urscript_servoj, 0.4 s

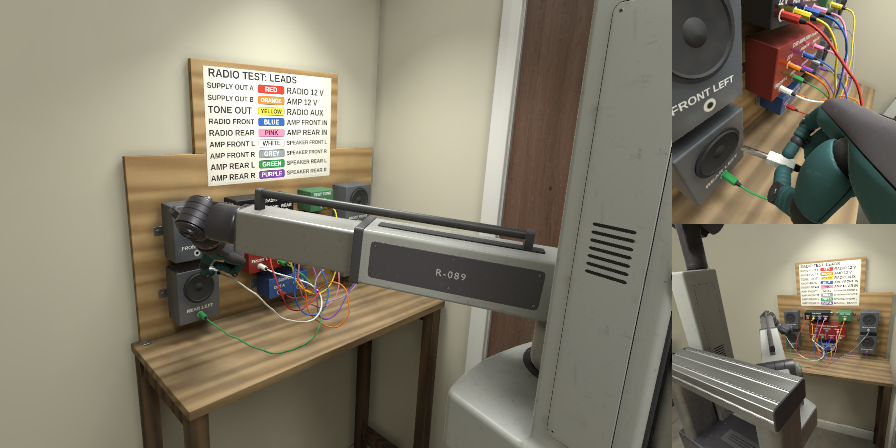R joints -41 94 201 -43 -85 120, 700 381 1053, 42 17 -89, 36 -93 -1, 0, tips 17 37 105, 19 57 102, 7 33 70, -8 29 64, -17 31 57. Torso joints 679. Base. Camera -273 644 1419, 83 -50 -24, -51 -86 2
servoj([-0.7119, 1.6398, 0.201, -0.7536, -1.4769, 2.0882])
rq_move(255)
set_thumb([0.017, 0.037, 0.105])
set_index([0.019, 0.057, 0.102])
set_middle([0.007, 0.033, 0.070])
set_ring([-0.008, 0.029, 0.064])
set_little([-0.017, 0.031, 0.057])
set_torso([0.679])
set_base([0.000, 0.000, 0.0000])

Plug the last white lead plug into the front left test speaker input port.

servoj([-0.7018, 1.6554, 0.259, -0.7799, -1.6283, 2.2256])
set_thumb([0.020, 0.052, 0.093])
set_index([0.022, 0.043, 0.093])
set_middle([0.007, 0.032, 0.069])
set_ring([-0.008, 0.029, 0.062])
set_little([-0.017, 0.031, 0.056])
